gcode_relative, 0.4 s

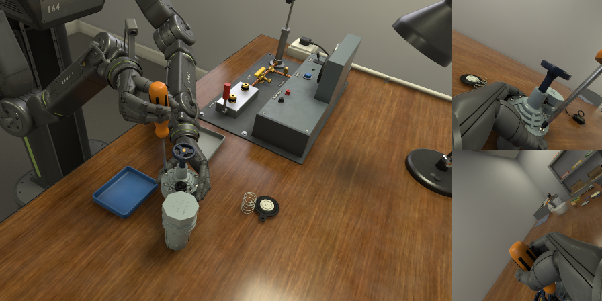R 574 -220 245, 99 14 -9, 14 -99 1, 11, tips 14 28 103, 20 53 104, 6 50 104, -8 36 47, -18 35 43. L 601 -222 70, 8 -95 -31, -100 -8 -1, 71, tips 14 1 105, 17 -86 105, 2 -78 107, -11 -77 103, -23 -77 90. Camera 840 -581 566, -29 69 -67, 87 49 12

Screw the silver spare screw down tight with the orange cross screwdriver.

T1 G91 G1 X0.0 Y-0.1 Z0.0 A0.0 B0.0 C0.0 S14.6
T1 M100 (thumb) -0.7 -2.9 0.5
T1 M100 (index) 0.2 3.3 0.3
T1 M100 (middle) 0.1 2.9 0.3
T2 G91 G1 X0.0 Y-0.1 Z0.0 A0.0 B0.0 C0.0 S55.7
T2 M100 (thumb) -1.4 0.0 0.1
